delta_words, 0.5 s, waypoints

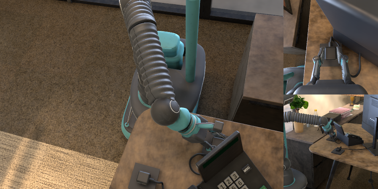R 120 862 248, 66 73 -19, -28 0 -96, 35. Camera 910, -12 89 44, 99 14 0

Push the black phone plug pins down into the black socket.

R down 15 tipaway 0 close 35
